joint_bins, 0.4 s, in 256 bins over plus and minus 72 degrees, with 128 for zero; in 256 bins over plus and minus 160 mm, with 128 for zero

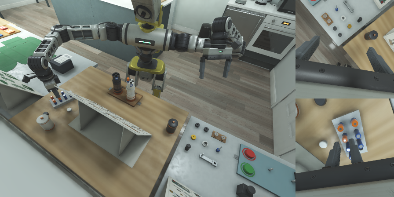R joints 90 68 -90 86 90 -90 -120, 460 -425 83, 0 0 -100, -68 -73 0, 22. L joints 134 85 -89 127 -85 110 -121, 337 373 304, 45 16 -88, 34 -94 0, 110. Torso joints 379. Base. Camera 901 140 704, -65 -7 -75, -19 98 7

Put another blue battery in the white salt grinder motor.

127 128 122 127 128 135 128 50 128 128 128 128 128 128 128 255 128 128 128 128
